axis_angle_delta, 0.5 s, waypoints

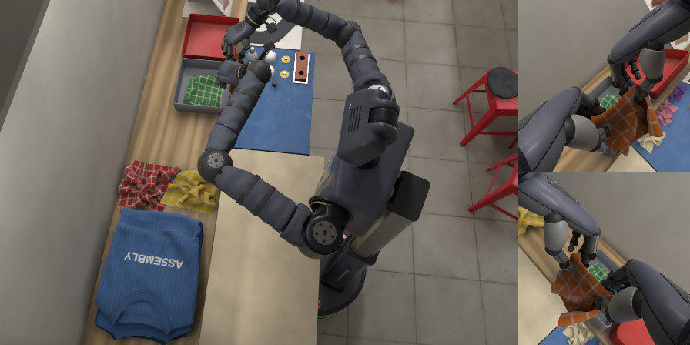R 562 -258 565, -8 21 -97, 74 67 9, 0, tips 18 43 122, 21 59 126, 4 57 124, -13 63 121, -27 55 109. L 535 -182 565, 8 -21 -97, -100 4 -9, 0, tips 16 -45 121, 20 -60 125, 4 -59 125, -12 -66 121, -28 -58 109. Base. Camera 96 566 1784, 16 -36 -92, -90 -44 1

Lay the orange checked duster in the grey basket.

right position: 10.7 3.6 -5.9; rotation: -0.71 0.70 -0.01 3.7; gripper: 0.0; thumb: -0.1 1.2 -0.6; index: -0.1 -1.3 -0.5; middle: 0.0 -0.3 -0.2; ring: 0.0 0.0 0.0; little: 0.0 0.0 0.0
left position: 10.6 3.8 -5.9; rotation: 0.04 0.99 0.10 3.8; gripper: 0.0; thumb: 0.1 -1.1 -0.5; index: 0.0 1.0 -0.3; middle: 0.0 0.4 -0.2; ring: 0.0 0.0 0.0
base: 0.0 0.0 0.0
